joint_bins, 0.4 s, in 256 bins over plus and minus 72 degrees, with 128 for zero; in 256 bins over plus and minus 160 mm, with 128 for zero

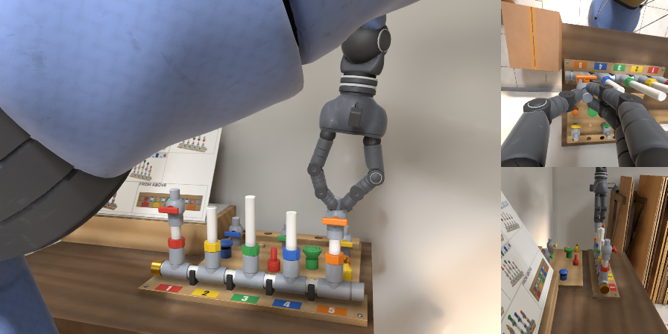R joints 134 50 -121 124 -73 30 55, 611 -265 1022, -4 12 -99, -26 96 13, 5, tips 0 -14 176, 15 11 178, -15 16 179. Torso joints 569. Camera -35 -471 1168, 85 51 -14, 51 -86 -1

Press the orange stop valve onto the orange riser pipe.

128 128 128 128 128 128 128 0 128 114 135 128 139 132 128 141 134 128
